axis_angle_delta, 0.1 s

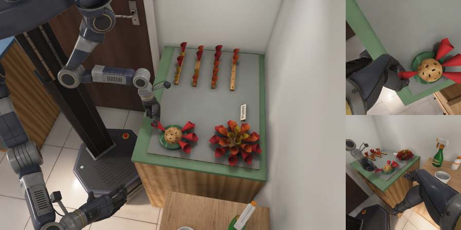R 501 -124 174, -55 42 -72, 52 85 10, 96, tips 15 -12 123, 21 106 124, 4 106 125, -13 107 122, -28 104 102. L 333 223 57, 65 -45 -61, 38 -50 78, 10, tips 15 -29 124, 15 -63 125, 7 -45 63, -10 -43 56, -22 -42 51. Base. Camera 899 -103 1066, -45 34 -83, 65 76 -5

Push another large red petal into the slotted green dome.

right position: 0.0 0.0 0.0
left position: 0.4 0.2 -0.1; rotation: 0.71 -0.60 -0.37 0.1; gripper: 0.0; thumb: 0.1 -0.7 -0.2; index: 0.1 0.7 -0.2; middle: 0.0 0.1 0.1; ring: 0.0 0.0 0.0; little: 0.0 0.0 0.0
base: 0.0 0.0 0.0
